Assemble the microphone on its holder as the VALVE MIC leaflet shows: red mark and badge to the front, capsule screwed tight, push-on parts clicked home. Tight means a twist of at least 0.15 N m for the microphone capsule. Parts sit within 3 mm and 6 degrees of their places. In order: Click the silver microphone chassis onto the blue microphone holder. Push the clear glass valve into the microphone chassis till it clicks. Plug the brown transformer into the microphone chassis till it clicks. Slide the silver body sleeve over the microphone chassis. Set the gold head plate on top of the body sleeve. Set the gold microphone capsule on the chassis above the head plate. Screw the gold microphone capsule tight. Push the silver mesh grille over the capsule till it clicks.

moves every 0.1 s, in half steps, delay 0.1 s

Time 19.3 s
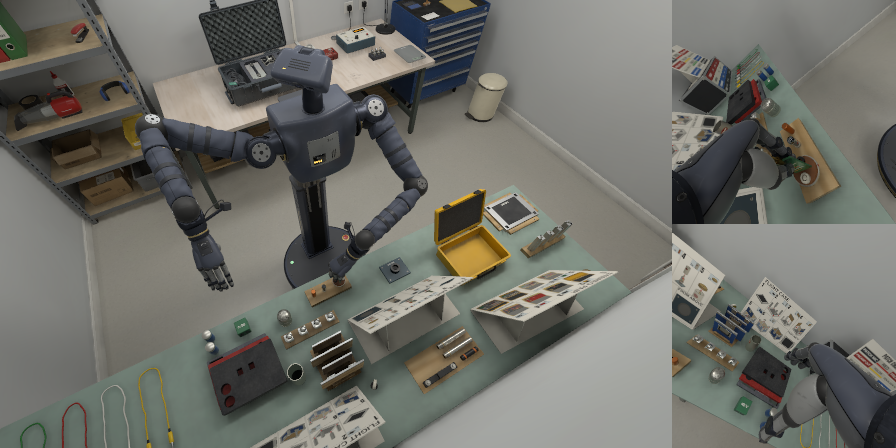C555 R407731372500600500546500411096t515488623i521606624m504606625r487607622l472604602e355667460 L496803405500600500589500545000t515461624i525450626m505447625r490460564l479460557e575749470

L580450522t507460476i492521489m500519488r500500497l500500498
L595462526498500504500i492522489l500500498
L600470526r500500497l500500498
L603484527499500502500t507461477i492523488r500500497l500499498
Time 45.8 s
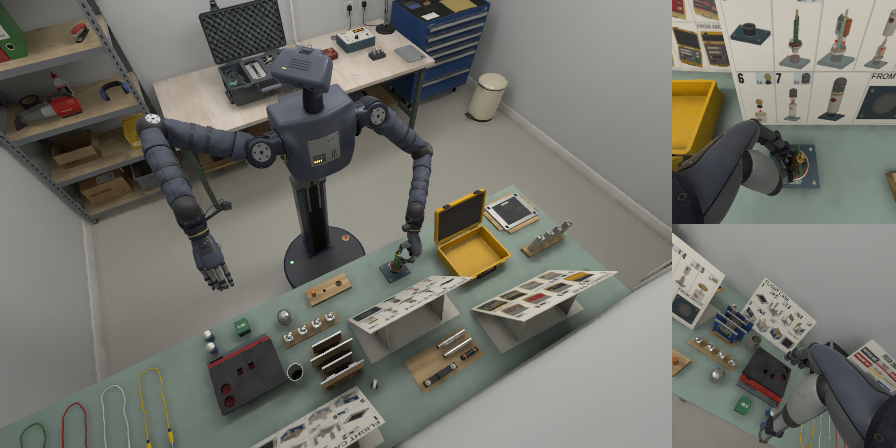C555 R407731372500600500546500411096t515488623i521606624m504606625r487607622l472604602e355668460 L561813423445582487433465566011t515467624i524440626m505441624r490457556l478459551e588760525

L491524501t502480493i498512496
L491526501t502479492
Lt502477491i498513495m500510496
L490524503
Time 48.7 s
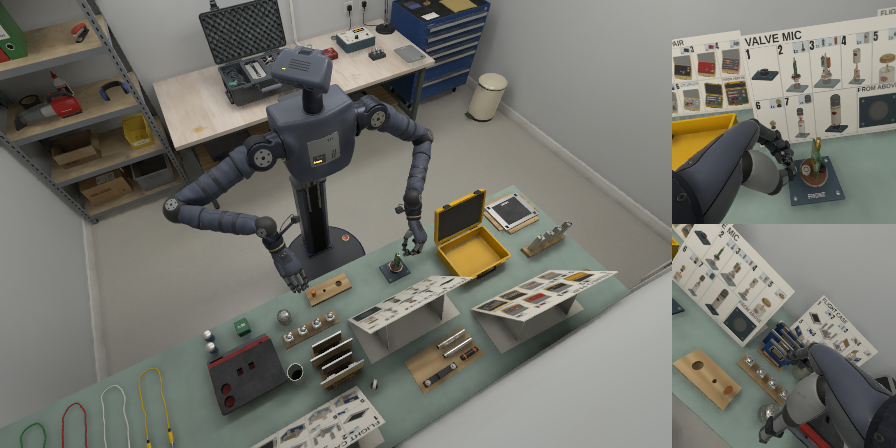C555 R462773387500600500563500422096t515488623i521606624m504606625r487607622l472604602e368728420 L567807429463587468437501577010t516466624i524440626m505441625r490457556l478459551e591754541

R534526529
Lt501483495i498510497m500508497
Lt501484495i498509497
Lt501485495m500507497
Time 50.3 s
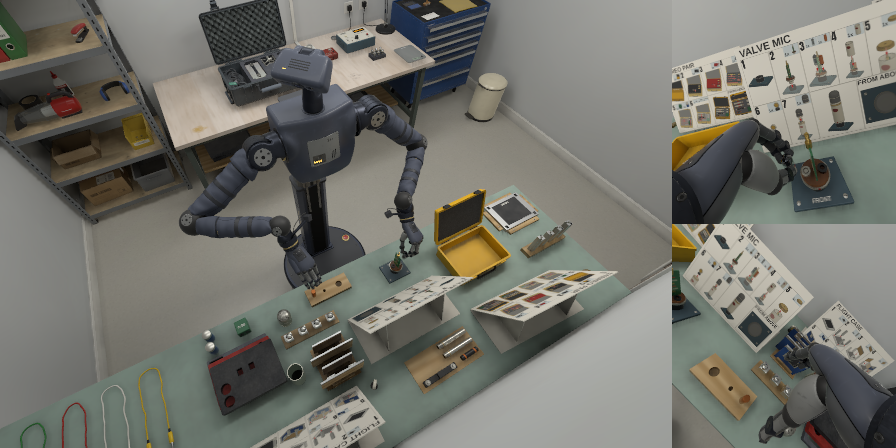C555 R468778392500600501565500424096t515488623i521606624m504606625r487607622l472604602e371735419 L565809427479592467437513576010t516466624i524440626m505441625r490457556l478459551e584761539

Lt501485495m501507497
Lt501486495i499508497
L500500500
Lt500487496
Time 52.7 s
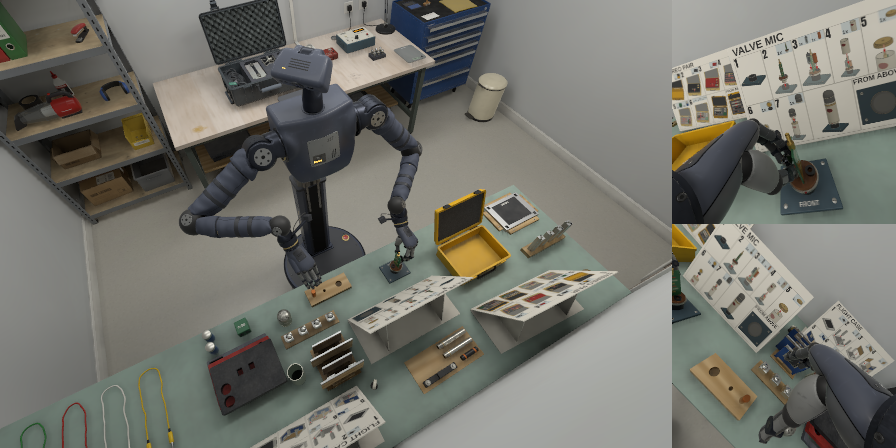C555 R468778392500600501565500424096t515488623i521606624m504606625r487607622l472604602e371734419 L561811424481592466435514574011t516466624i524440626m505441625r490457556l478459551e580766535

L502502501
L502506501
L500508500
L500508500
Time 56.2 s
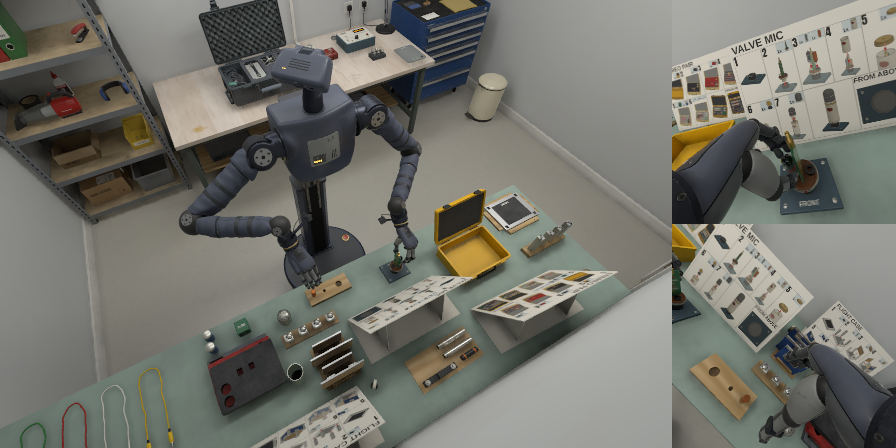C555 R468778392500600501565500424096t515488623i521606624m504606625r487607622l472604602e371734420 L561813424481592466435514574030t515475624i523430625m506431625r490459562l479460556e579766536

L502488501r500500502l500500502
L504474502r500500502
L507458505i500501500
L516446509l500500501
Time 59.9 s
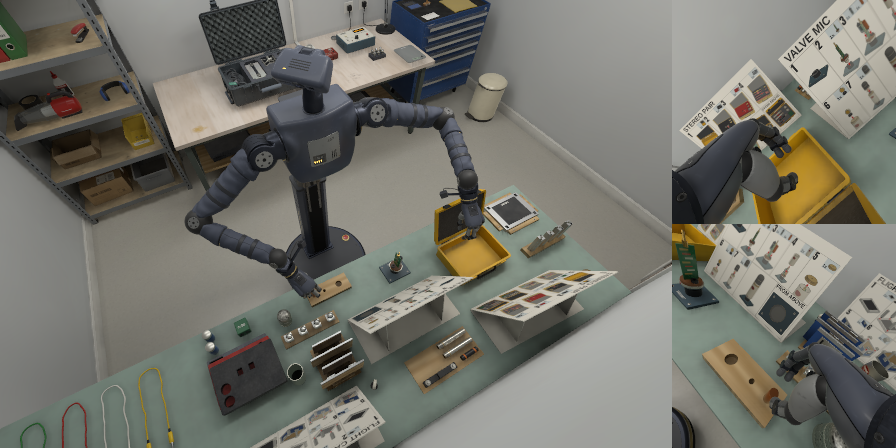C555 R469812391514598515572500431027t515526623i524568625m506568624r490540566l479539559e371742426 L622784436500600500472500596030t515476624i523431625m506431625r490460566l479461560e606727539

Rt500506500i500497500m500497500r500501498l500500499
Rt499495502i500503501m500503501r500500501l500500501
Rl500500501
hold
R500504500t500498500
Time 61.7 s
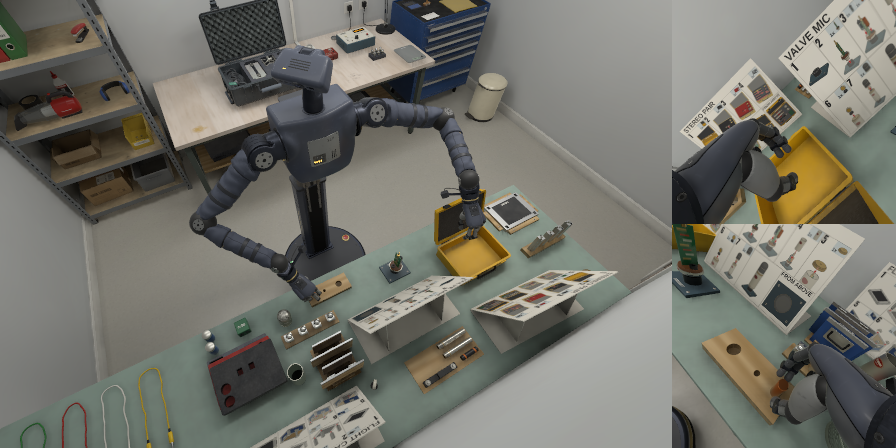C555 R468822391515598515572500431030t515524624i523569625m506569625r490540566l479539560e373747428 L622784436500600500471500596030t515476624i523431625m506431625r490460566l479461560e606727539

hold
hold
R501500498499500502500
R500502494
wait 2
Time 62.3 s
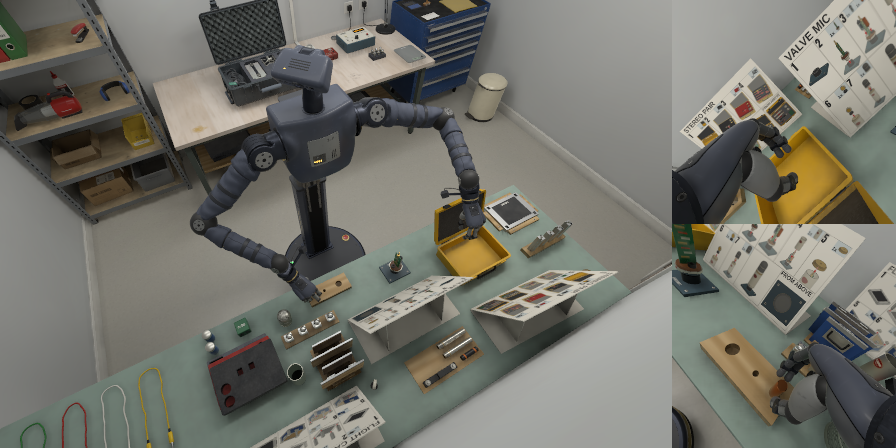C555 R468823391514598515572500431030t515524624i523569625m506569625r490540566l479539560e374747427 L622784436500600500472500596030t515476624i523431625m506431625r490460566l479461560e606727539

hold
R500498500
R501498498
R502498496500498500500
hold
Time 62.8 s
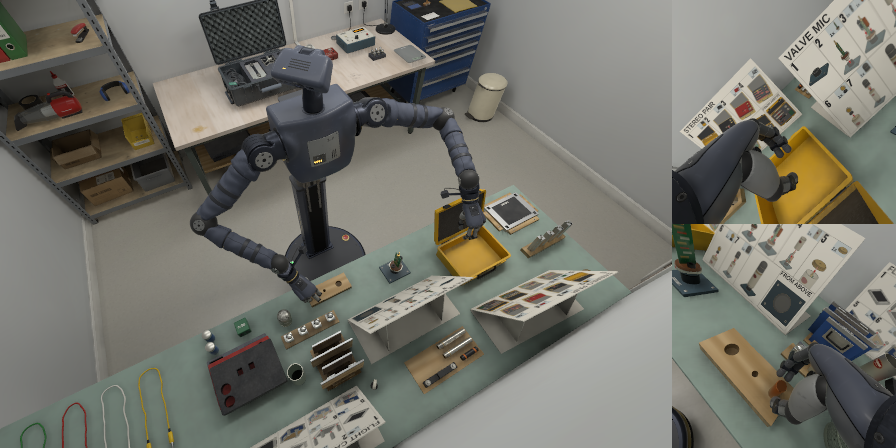C555 R469822390514598515572500431030t515524624i523569625m506569625r490540566l479539560e374747427 L622784436500600500472500596030t515476624i523431625m506431625r490460566l479461560e606727539

hold
L500500500
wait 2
R498502504503502499500
R498502506
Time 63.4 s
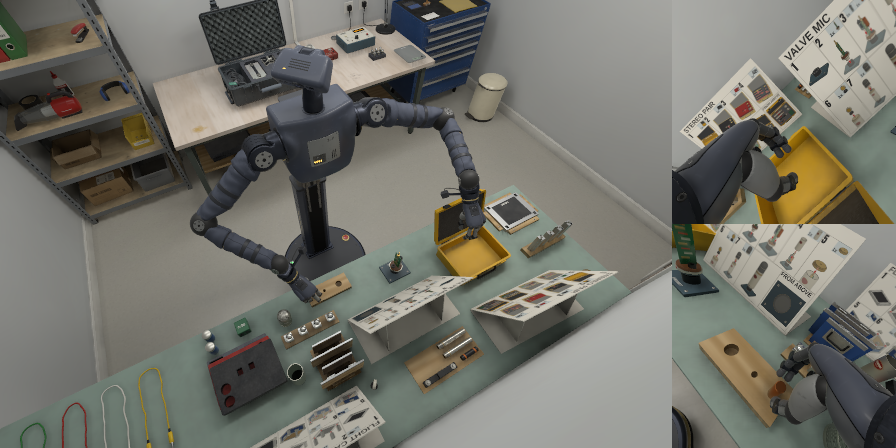C555 R469822390514598515573500431030t515524624i523569625m506569625r490540566l479539560e374747427 L622784436500600500471500596030t515476624i523431625m506431625r490460566l479461560e606727539

hold
hold
hold
Rt500509500i500492500m500492500
Rt500505499i500498500m500499500
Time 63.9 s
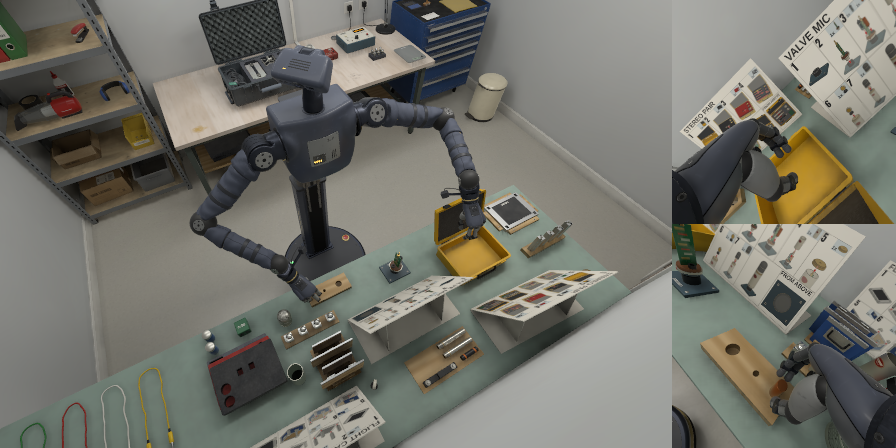C555 R468823391515598516572500431027t515525625i523567626m506568625r490540566l479539560e374747427 L622784436500600500471500596030t515476624i523431625m506431625r490460566l479461560e606727539

Rt502518495i499491498m500492497r500501498l500500498
R499500502t500504500i500494500m500495500r500501500l501500500
Rt500500501i501496500m500497501r499500500l501500500
Rt500501500i500498499m500500501l500500501
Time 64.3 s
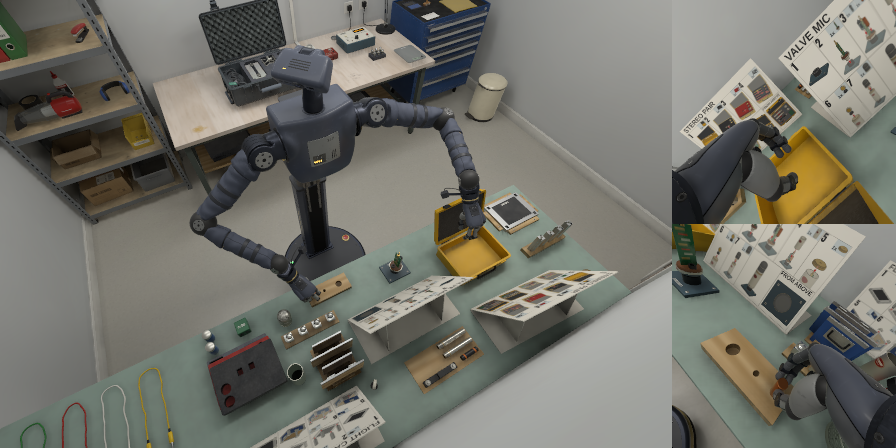C555 R468822391515598516572500431014t515532624i524561626m506562625r490541566l479539559e374747427 L622784436500600500472500596030t515476624i523431625m506431625r490460566l479461560e606727539

Rt503521491i499493496m500494496r500500498l500500498
Rt505535483i497486494m499486492r500500497
R500494500t505534481i497483493m499484491l501500497
R500482500t504533482i497480492m499482491r500500497l501500497
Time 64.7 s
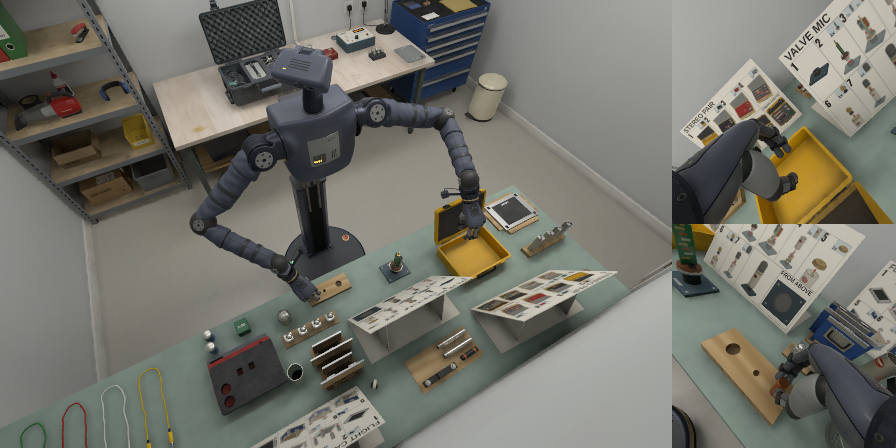C555 R468822391515598516572500431009t516538622i523562625m505562624r490540563l479539557e373747427 L622784436500600500472500596030t515476624i523431625m506431625r490460566l479461560e606727539

R507464503500502500500i497479492m500481491r500500497
R523446507500506500500l500500498
R548444515500510500500t504530484r500500497l500500498
R575456522500516500500t504529485i496482492l500501498
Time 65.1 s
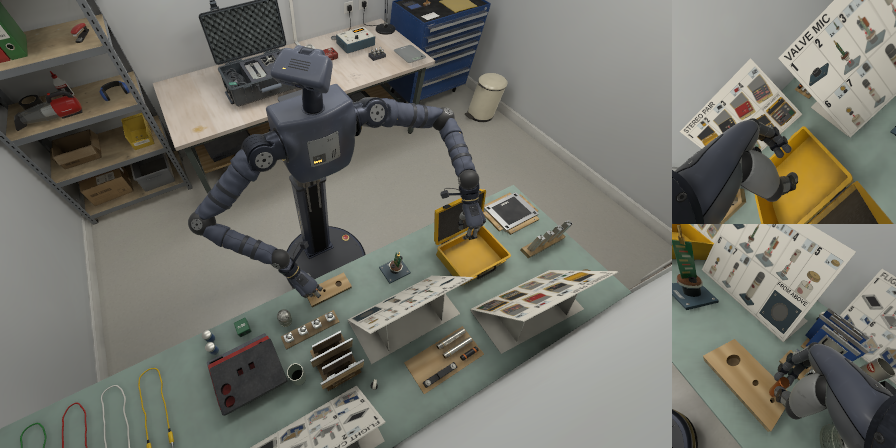C555 R472814392515598515570500429007t516539621i525560625m504562625r490540561l479539555e373746427 L622784436500600500472500596030t515476624i523431625m506431625r490460566l479461560e606727539

R593466527500520500500t504527486m501483491r500501497l500501498
R598470530500522500500t503526487i496483493m501483492l500501498e585574503
R598472530497522501500t503525488i495485494m501484492r500501498
R597472531497522501500t503524489r500501498l500501499
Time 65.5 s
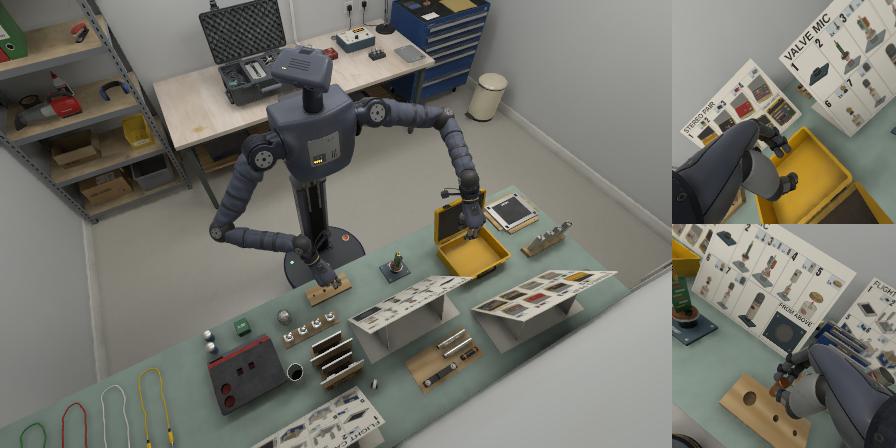C555 R495805399517598512557500418007t516539622i525560625m504562625r490541557l478541552e392764428 L622784436500600500471500596030t515476624i523431625m506431625r490460566l479461560e606727539

R596474531500522500500m501485493l500501499
R596476531500520500500
R597476531500520500500t503524489r500502499e621536511
R600474530500522500500e623524512
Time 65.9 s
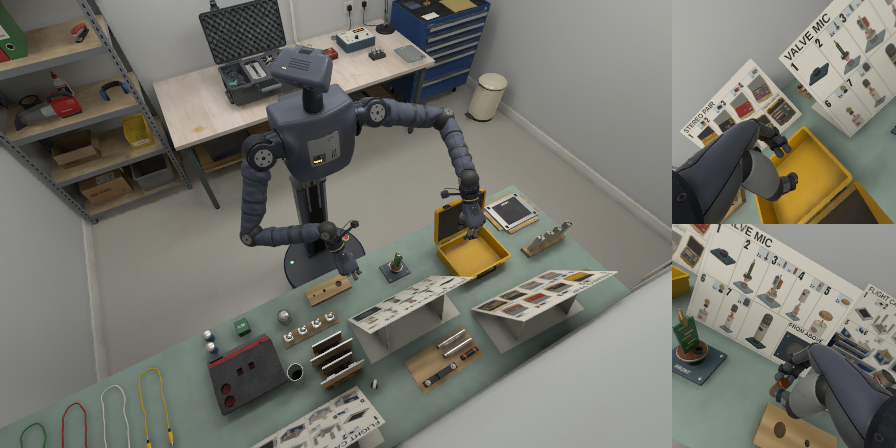C555 R516800406519598509542500409008t516539622i524560625m504562625r490542556l478541551e418775431 L622784436500600500472500596030t515476624i523431625m506431625r490460566l479461560e606727539

R598480530498522499500e621514517
R595488532498520499500e612506522
R588504534500514500500t502523489
R578526532500508500500
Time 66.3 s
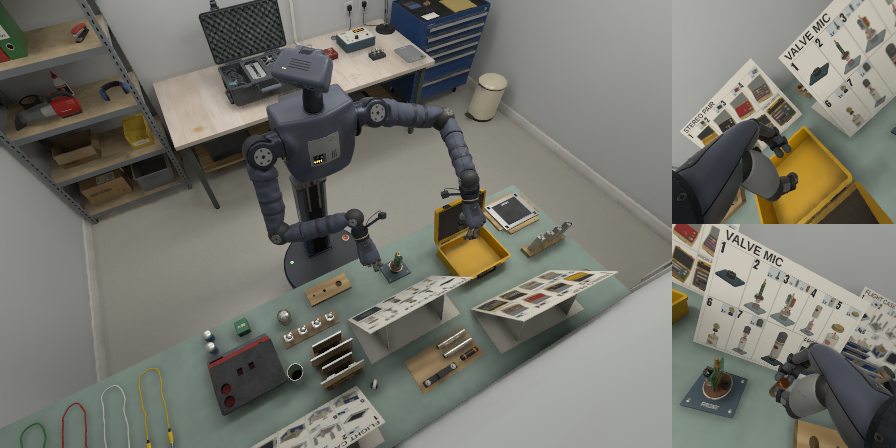C555 R537798412521598506529500404008t516539622i524560625m504562625r490543556l478542551e443777435 L622784436500600500471500596030t515476624i523431625m506431625r490460566l479461560e606727539

R561540530500504500500
R547538523e534496512
R528528516e519494497
R511512505
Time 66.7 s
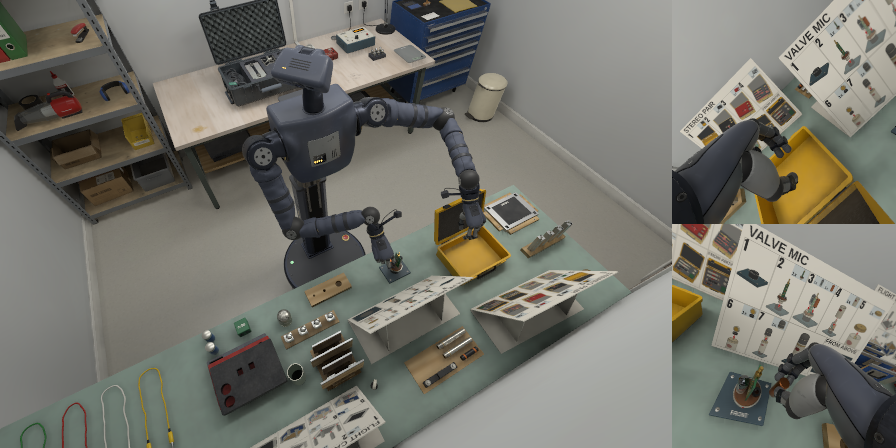C555 R548805418520598505527500404008t516539622i524560625m504562625r490543556l478542551e452776438 L622784436500600500471500596030t515476624i523431625m506431625r490460566l479461560e606727539

hold
hold
hold
hold
R501500503491506501500e505496493
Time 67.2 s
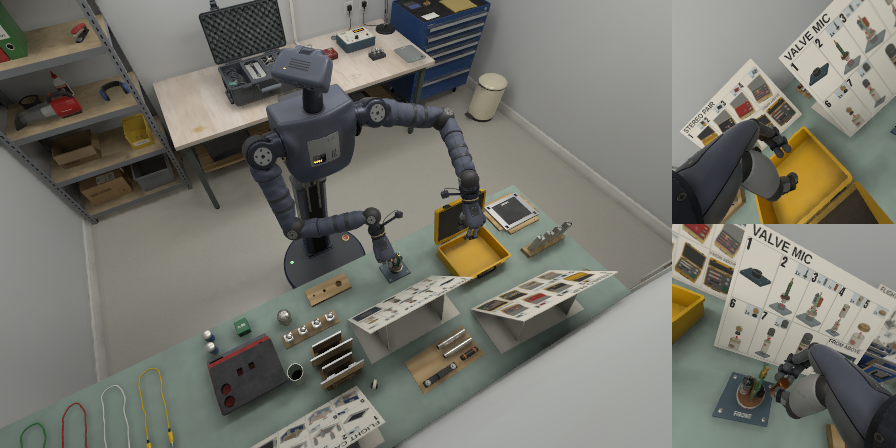C555 R549806418521598506527500404008t516539622i524560625m504562625r490543556l478542551e452776438 L622784436500600500472500596030t515476624i523431625m506431625r490460566l479461560e606727539

R502500505484512502500e514490486
R502500505483516504500e521486485
R502498505483514504500e523484486
R501498503488508502500
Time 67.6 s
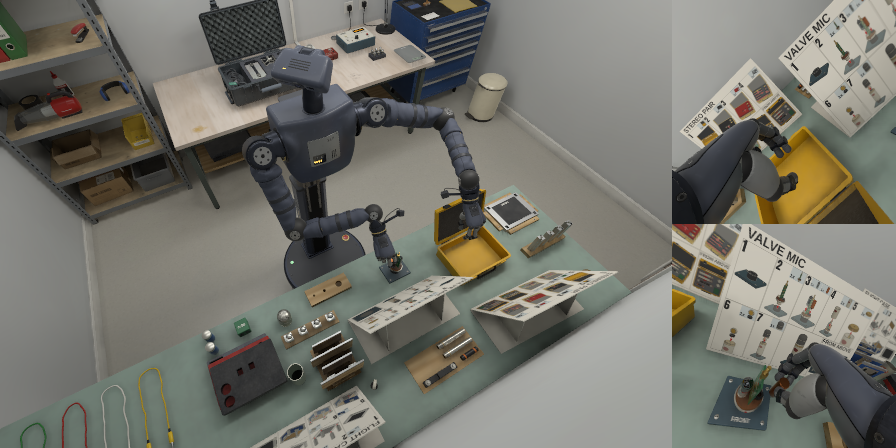C555 R549806418519598493518490402008t516539622i524560625m504562625r490543556l478542551e456773435 L622784436500600500471500596030t515476624i523431625m506431625r490460566l479461560e606727539

Ri497483493m502485493
hold
hold
hold
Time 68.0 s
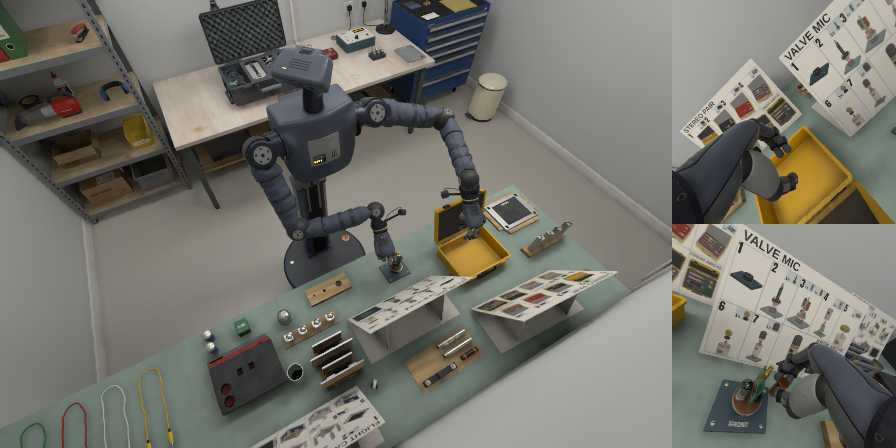C555 R549806418518598489516486402008t516538622i525559625m506563625r490543556l478542551e456773435 L622784436500600500471500596030t515476624i523431625m506431625r490460566l479461560e606727539

Rt502522490m499486493
hold
Rt502521491i495485494m500487494
R501502503502502501500
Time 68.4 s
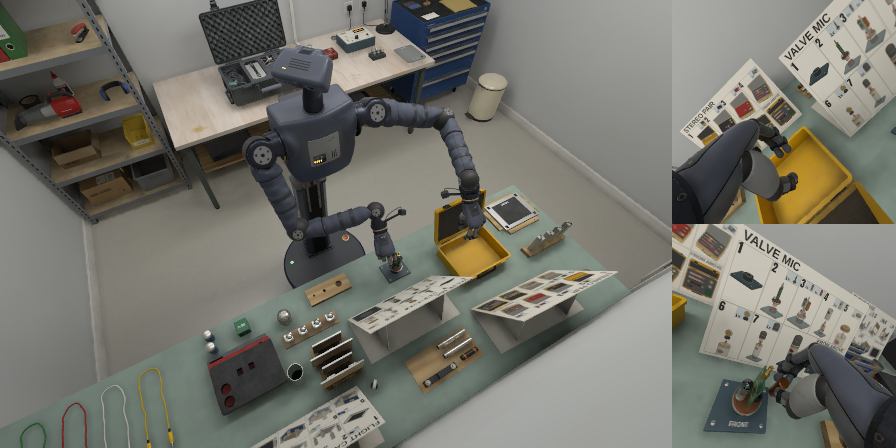C555 R549806418518598490516487402008t515538622i525559625m506563625r490543556l478542551e456773435 L622784436500600500471500596030t515476624i523431625m506431625r490460566l479461560e606727539

R510508506501508503500e525490497
R521516511502514505500i496486494e542480498
R523518512502514505500t504522490i497486494e544480503
R518516509500512504500e534486506
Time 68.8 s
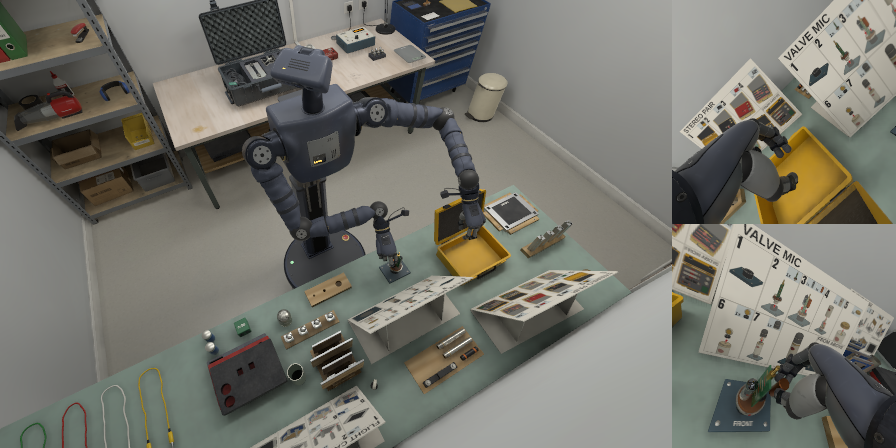C555 R552808420515598490510488401009t514537623i523559625m507563625r490543556l478542551e463770435 L622784436500600500472500596030t515476624i523431625m506431625r490460566l479461560e606727539

R508512506e520490499
R502508501e508492492
R500508500e502494490
R500510500t506523490e501494492
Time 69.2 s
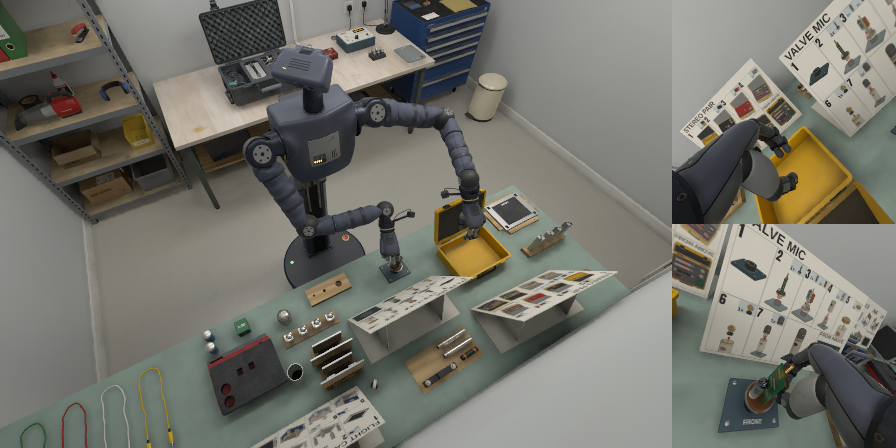C555 R553811421513599489506488401009t514537622i524559625m507563625r490543556l478542551e466768435 L622784436500600500472500596030t515476624i523431625m506431625r490460566l479461560e606727539

R500506500e500496494
hold
hold
hold
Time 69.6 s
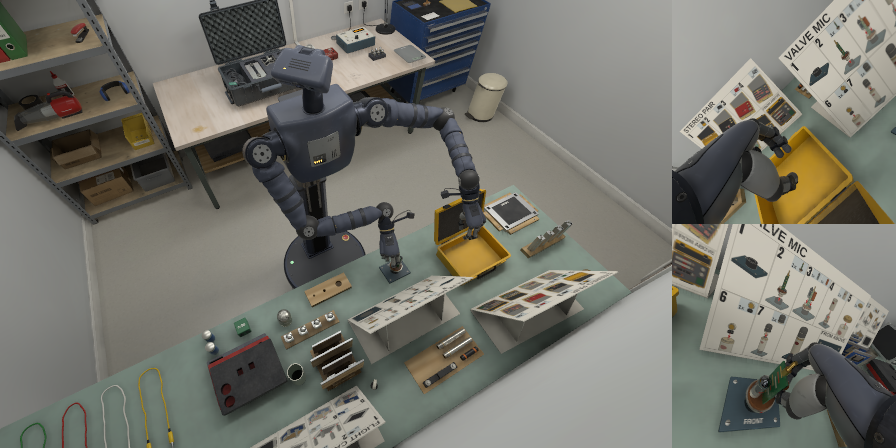C555 R553812421513599489506488401009t514537622i524559625m507563625r490543556l478542551e466767434 L622784436500600500472500596030t515476624i523431625m506431625r490460566l479461560e606727539

R500506500
R500512500e504494495
R500518500e506492492
R500522500e506494492
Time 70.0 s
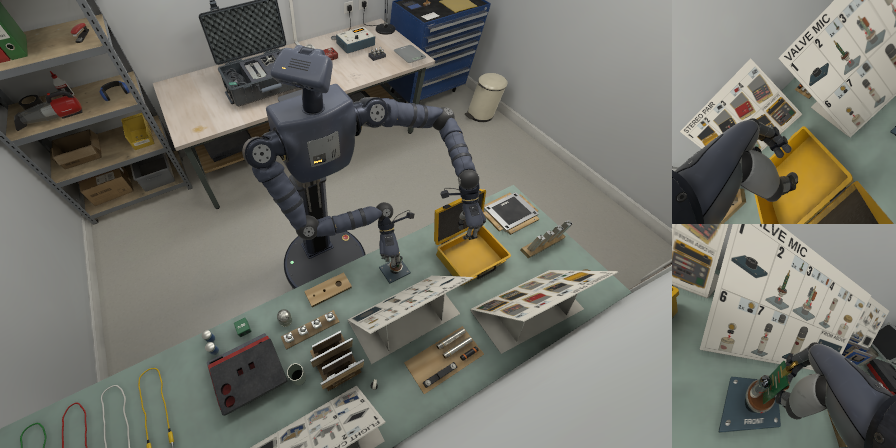C555 R554812421514598489506488401009t514537622i524559625m507563625r490543556l478542551e467766432 L622784436500600500472500596030t515476624i523431625m506431625r490460566l479461560e606727539

R500528500t507524489i496485493m499486494e505496493
R501532498t504525488i497487495m498485493e503496497
Rt505527487i497485494m498483493
R499530497t506529485i497483493m499481492
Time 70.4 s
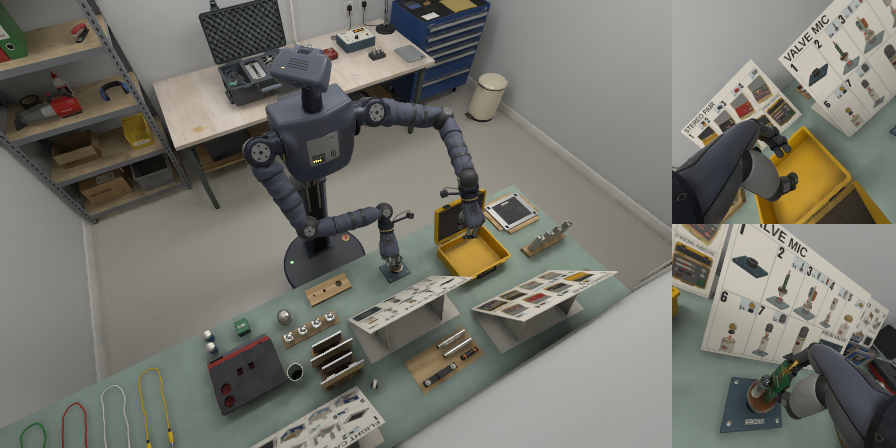C555 R554813421514598488506487401008t513539621i524560624m505564624r490543556l478542551e468765431 L621783437500600500472500596030t515476624i523431625m506431625r490460566l479461560e606727539

Rt506531483i496482492m500480491
hold
R497528497
R497520497e500500496
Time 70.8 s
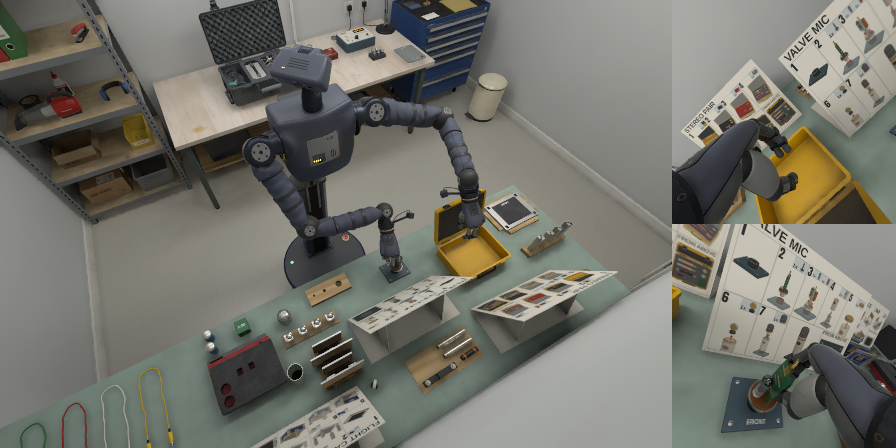C555 R554813421515598488506487401007t512540621i523560624m503564624r490543556l478542551e468765431 L621784437500600500471500596030t515476624i523431625m506431625r490460566l479461560e606727539

R494510498e502494490
R494500498503502503500e501490487
R494494498e503488488
R494492500e501492492
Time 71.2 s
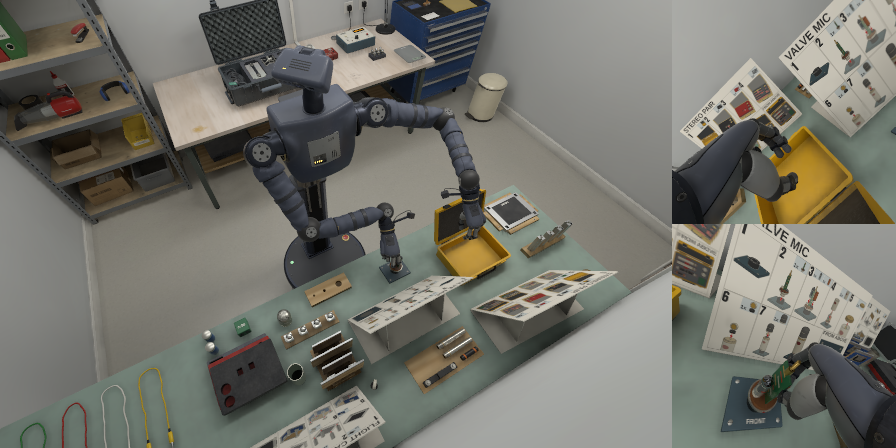C555 R554813421513599489506488401007t512539621i523560624m503563625r490543556l478542551e468763428 L622784436500600500471500596030t515476624i523431625m506431625r490460566l479461560e606727539

hold
Rt507530484i498482493m503481491
hold
Rt505523490i498487495m501486494
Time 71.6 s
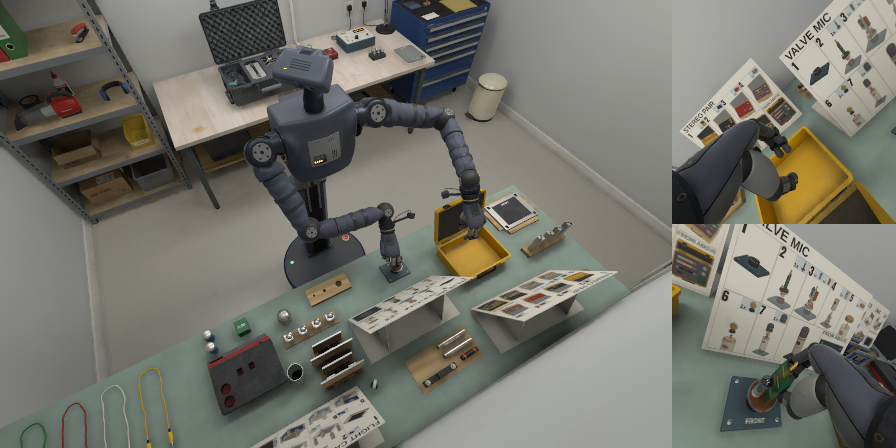C555 R554813421513599489506488401007t514539622i526559625m506564625r490543556l478542551e468762428 L622784436500600500471500596030t515476624i523431625m506431625r490460566l479461560e606727539

Rt500508497i497496498m498494498
Rt497500500i497501500m498500500
Rt498498500i498502500m498502500
Rt499497500i499503500m499503500
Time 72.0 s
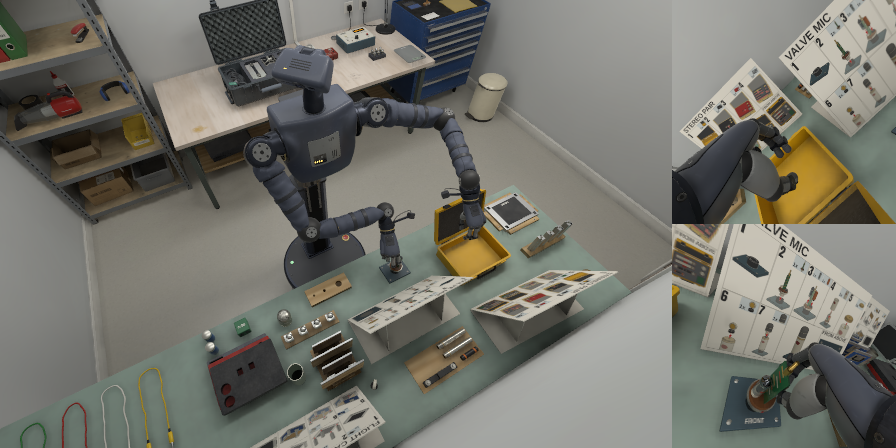C555 R554812421513599489506489401012t512537622i524562625m504565626r490543556l478542551e468762428 L622784436500600500472500596030t515476624i523431625m506431625r490460566l479461560e606727539

Rt500497499i499503499m499504499
Rt502490501i499506500m501505500r500498504l500499504
Rt502490502i499506500m502502500l500499503
Rt502492502i500506500r500498507l501498506
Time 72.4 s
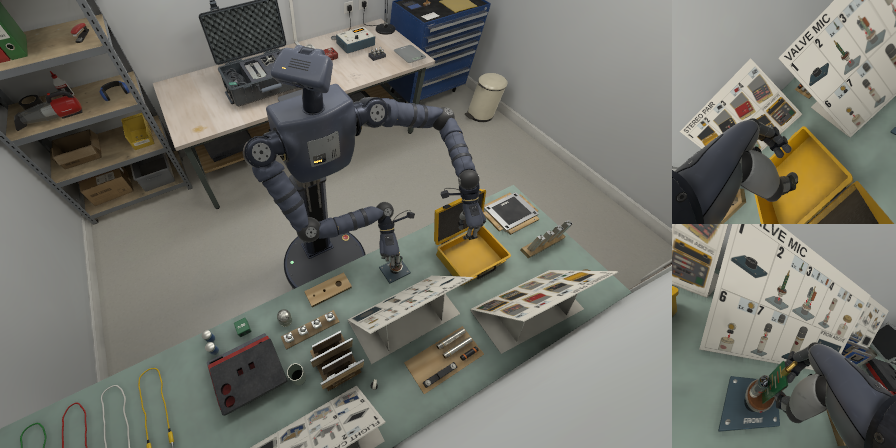C555 R553812421513599489506489401025t513529623i523569625m504570625r490542559l478541554e468762428 L622784436500600500472500596030t515476624i523431625m506431625r490460566l479461560e606727539

Rt502495501i501501500m502499500r500500504l500500503
R500498500t502497501r500500502l500500503
R498484499r500500502l500500502
R493464495e499482476
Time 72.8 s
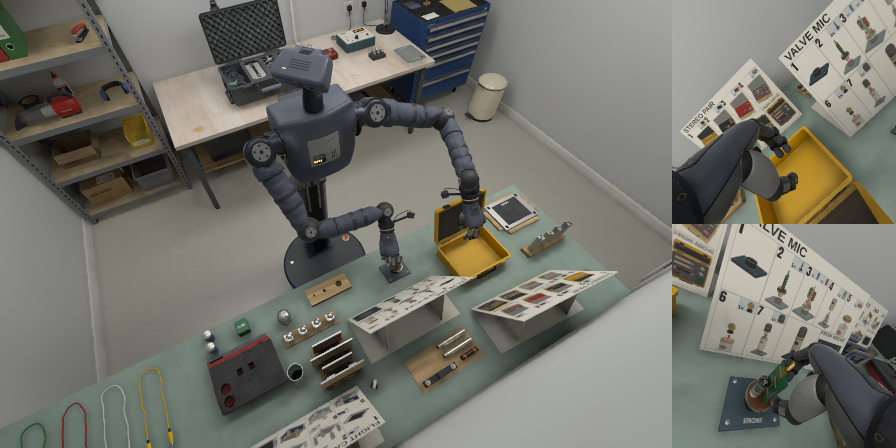C555 R553810421513599489506489401030t515524624i524570625m506569625r490541563l478540557e468762427 L622784436500600500472500596030t515476624i523431625m506431625r490460566l479461560e606727539

R474450485e485474453
R454446475r500500502l501500501e466480447
R450454473e459488457
R457464478
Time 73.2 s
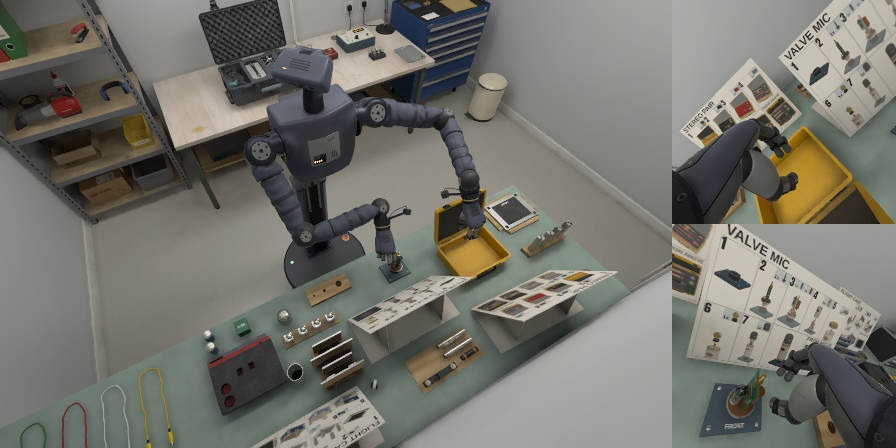C555 R546799416513599489506488401031t515524624i524570625m506569625r490541565l479540559e462758417 L622784436500600500472500596030t515476624i523431625m506431625r490460566l479461560e606727539

R477480488r500499501l500499501
R493494497
hold
hold
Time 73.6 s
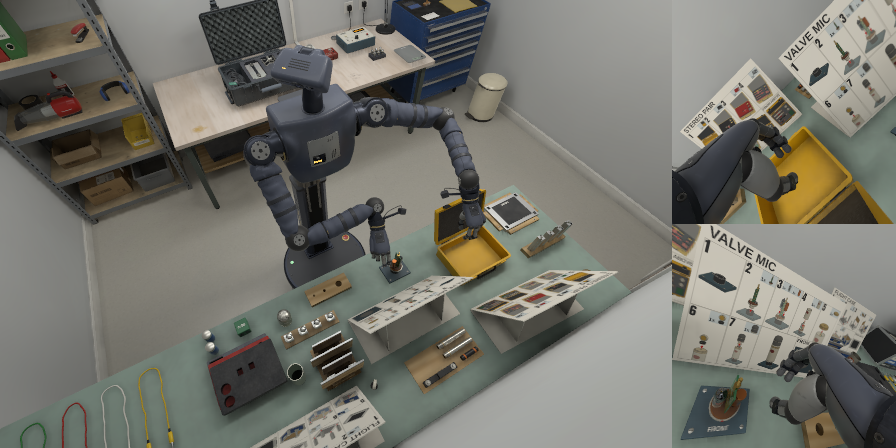C555 R542797415513599489506489401031t515524624i524570625m506569625r490540566l479539560e460757415 L622784436500600500471500596030t515476624i523431625m506431625r490460566l479461560e606727539

R500500500
hold
R496500494t500496500i500504500m500505500
R475500470502500501500t500487500i500513500m500513500
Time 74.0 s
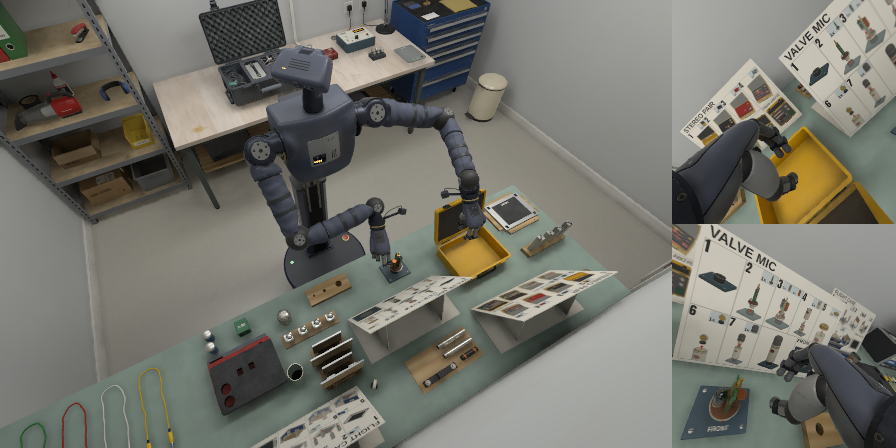C555 R542797414513599489506489401032t515523624i524570625m506570625r490540566l479539560e459757415 L622784436500600500471500596030t515476624i523431625m506431625r490460566l479461560e606727539

R453502442t500481500i500519500m500519500
R437502422501500503500m500515500e427486457
R428502416503498503500e421480457
R428502416503500503500e418478462
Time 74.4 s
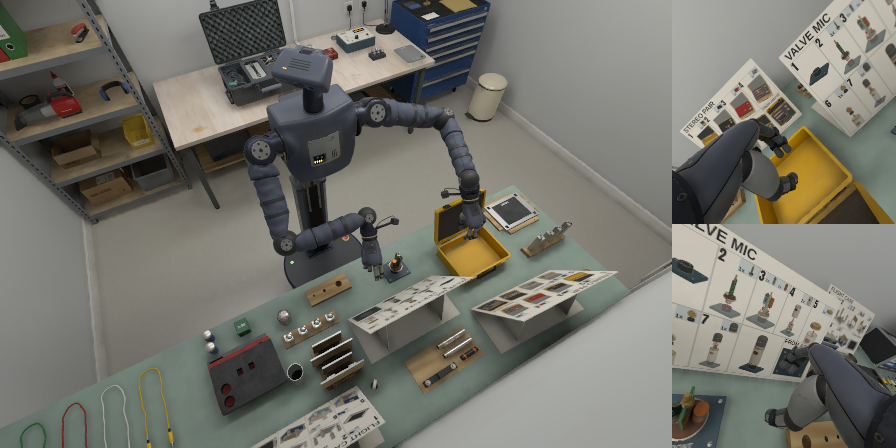C555 R530797399511599491506490401068t515505625i524589625m506588625r490540566l479539560e444755407 L622784436500600500472500596030t515476624i523431625m506431625r490460566l479461560e606727539

R430502417503500503500e420478469
R432500418e422476474
R430502417503500503500e424474480
R430502417e429472484
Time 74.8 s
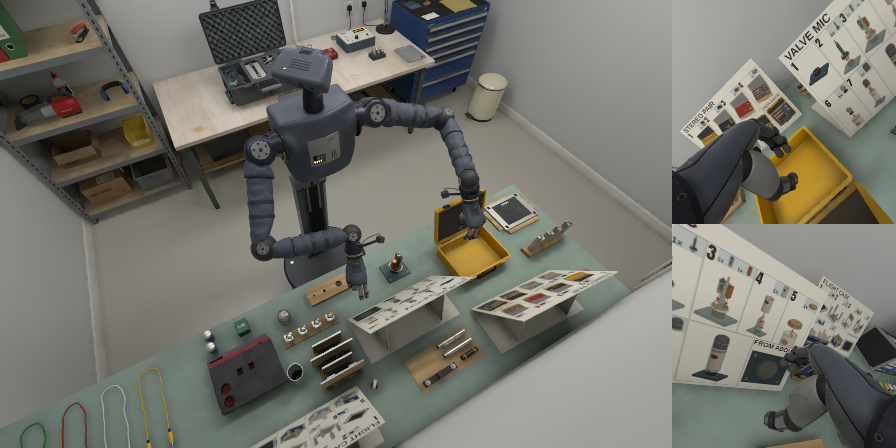C555 R514798381509599493507493401070t515504624i524589625m506589625r490540566l479539560e427750401 L622784436500600500472500596030t515476624i523431625m506431625r490460566l479461560e606727539

R430502417503500503500
R430502417503498503500
R430502417
R430502417501500503500e446470495
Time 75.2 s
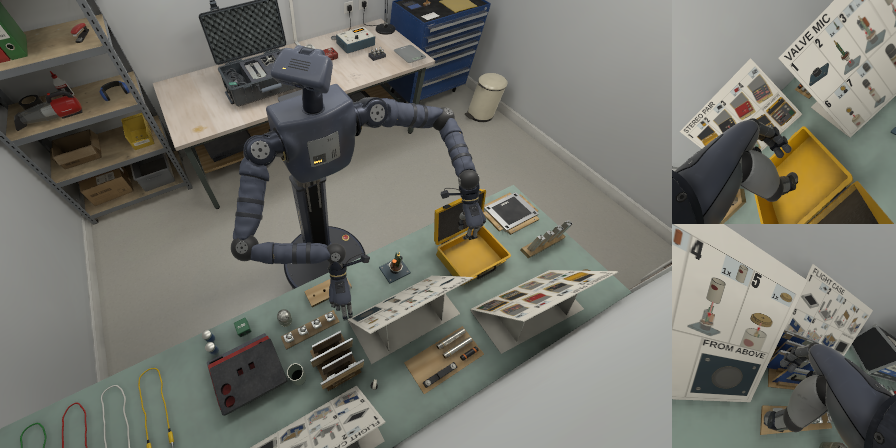C555 R499799362507600495508495400070t515504624i524589625m506589625r490540566l479539560e413744399 L622784436500600500471500596030t515476624i523431625m506431625r490460566l479461560e606727539

R430502417503500503500e455468494
R430502417503500503500e460472497
R430502417501500503500e466476499
R430500417501500503500
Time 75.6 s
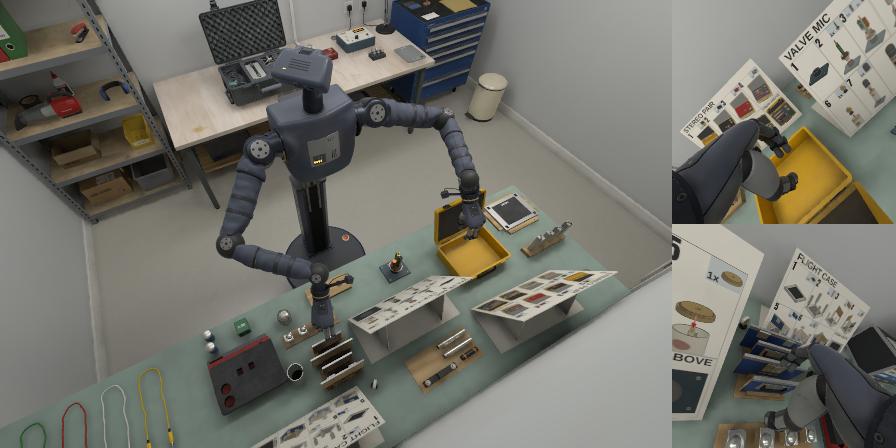C555 R483799344504600497508497400070t515504624i524589625m506589625r490540566l479539560e404737398 L622784436500600500472500596030t515476624i523431625m506431625r490460566l479461560e606727539

R430500417501498503500
R430502417501498503500
R432504418503500503500
R432508418
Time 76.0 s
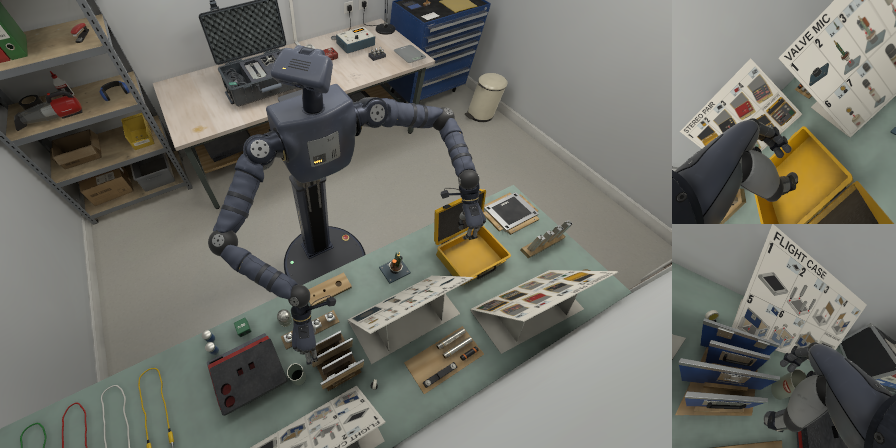C555 R468800326502600499509499400070t515504624i524589625m506589625r490540566l479539560e401734398 L622784436500600500471500596030t515476624i523431625m506431625r490460566l479461560e606727539

R436516424501500503500e512490492
R452528443
R471532464499500502500
R486524486
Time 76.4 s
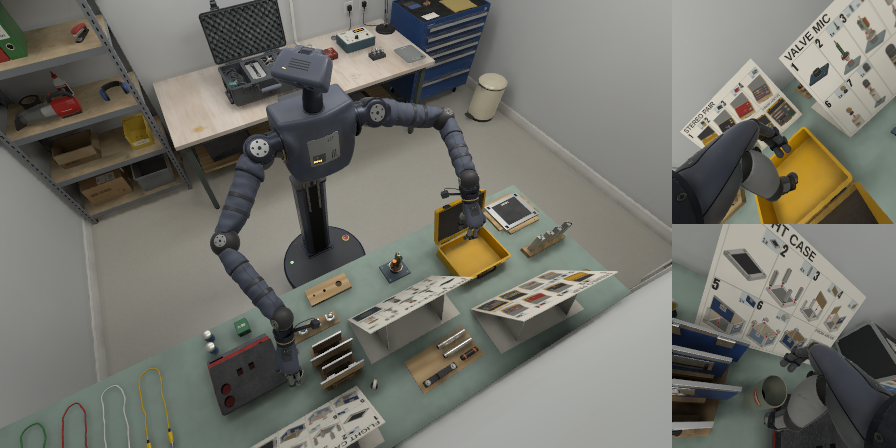C555 R457805313500600501509501400070t515504624i524589625m506589625r490540566l479539560e405734397 L622784436500600500471500596030t515476624i523431625m506431625r490460566l479461560e606727539

hold
hold
hold
hold
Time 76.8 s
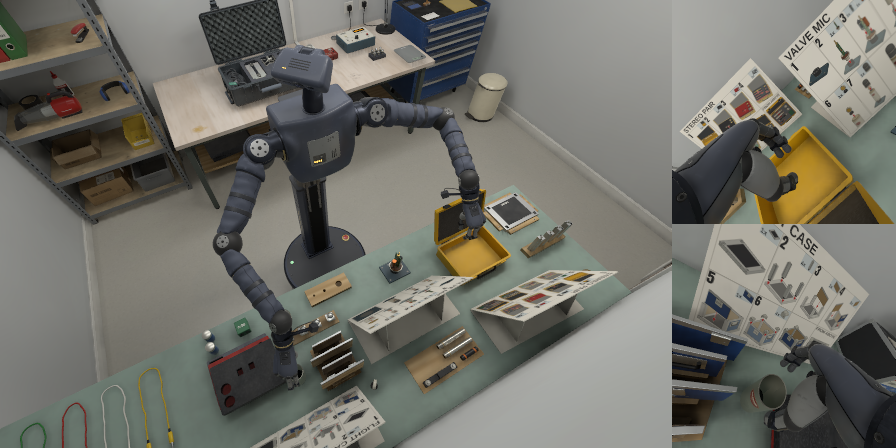C555 R456806312500600500509500400070t515504624i524589625m506589625r490540566l479539560e405734397 L622784436500600500472500596030t515476624i523431625m506431625r490460566l479461560e606727539

hold
R502524501
R501548503500502500500
R501552503
R502540501
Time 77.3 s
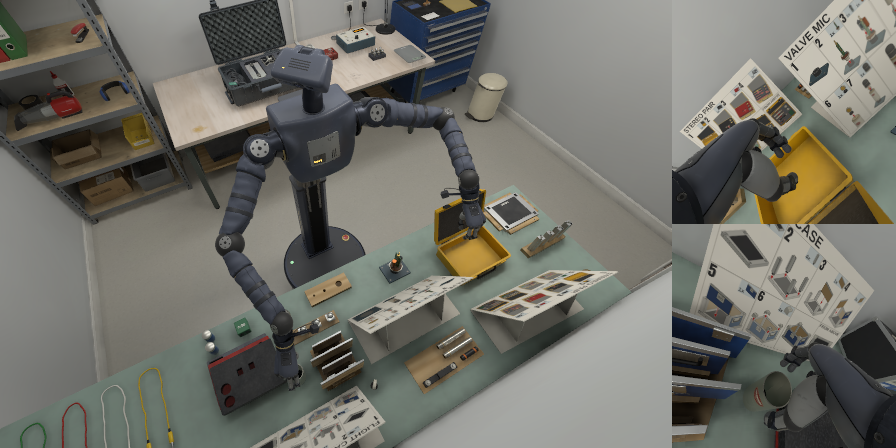C555 R456811313500600500509500400070t515504624i524589625m506589625r490540566l479539560e407737397 L622784436500600500471500596030t515476624i523431625m506431625r490460566l479461560e606727539

R500522500
hold
hold
hold
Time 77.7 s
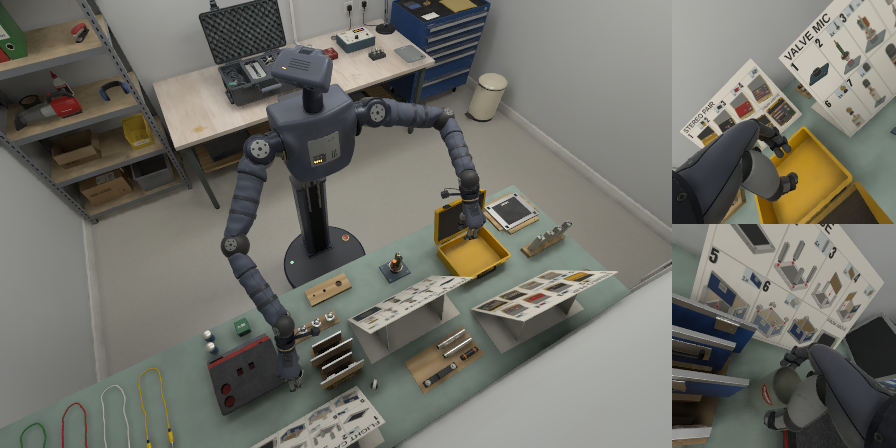C555 R457817313500600500508500400070t515504624i524589625m506589625r490540566l479539560e410739398 L622784436500600500472500596030t515476624i523431625m506431625r490460566l479461560e606727539

hold
Rt500504500i500495500m500496500
Rt500512500i500487500m500488500
Rt500512500i500487500m500488500
R500500500t500510500i500495500m500495500
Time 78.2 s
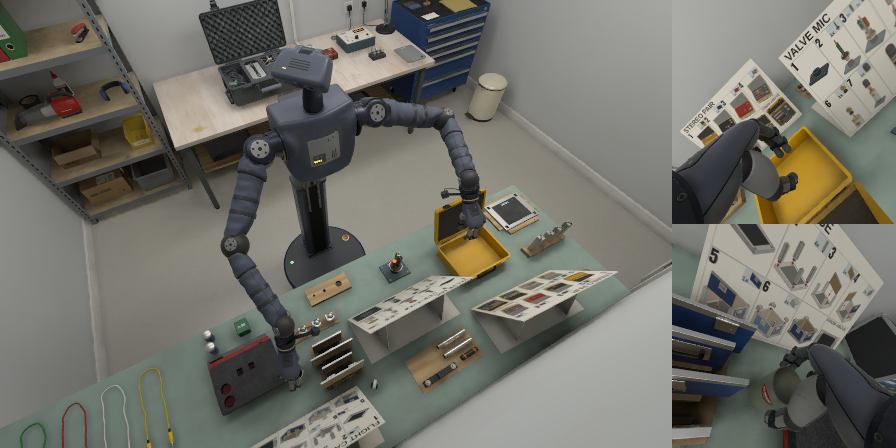C555 R457817313500600500508500400055t515511625i524581625m506582625r490540566l479539560e410739398 L622784436500600500471500596030t515476624i523431625m506431625r490460566l479461560e606727539

Rt500499500
Rt501515498i499493499m500493498r500500498l500501498
Rt502531493i498484498m500484496r500500497l501500497
Rt504543486i498478495m500479493
R500498500t503541487r500500497l501501497
R500488500i498478495m499479494r500500497l501500497
R500472500t502536490i498481496m499481495
